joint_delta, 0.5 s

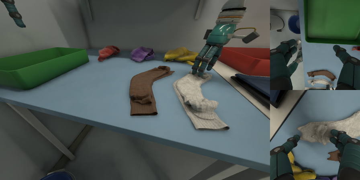R joints 80 102 -75 114 -84 65 108, 410 -410 33, -1 4 -100, -23 97 4, 82, tips 0 -50 146, 12 49 147, -12 49 147. L joints 104 60 -61 81 -88 101 10, 583 220 185, 1 0 -100, 82 -57 1, 100, tips 0 59 146, 12 -58 147, -12 -58 147. Torso joints 410. Base. Head -20 35. Camera 182 -30 175, 77 -28 -58, -34 -94 0

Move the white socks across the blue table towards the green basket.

R483489493495484480504501t500500500i500500500m500500500 L500500500500500500500501t500500500i500500500m500500500 B500500500
